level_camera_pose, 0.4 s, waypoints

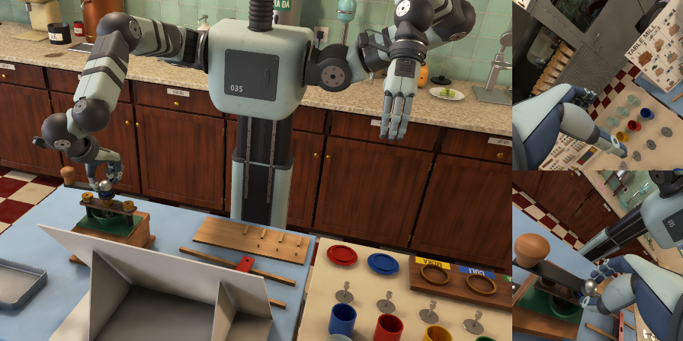R -320 572 884, -1 100 1, 53 -1 85, 33, tips 13 16 104, 20 62 105, 6 62 105, -8 34 55. L 262 331 762, 0 100 0, 25 0 97, 81, tips 13 10 103, 18 -89 104, 3 -89 105, -11 -90 102. Base. Camera 776, 3 51 86, 100 -6 0
R420643471499600501553499585033t500500500i500500500m500500500r500500500 L565583440500600500525500597081t500500500i500500500m500500500r500500500 B500500500

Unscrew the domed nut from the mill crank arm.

R420643471499600501552499585025t500505500i500495500m500495500
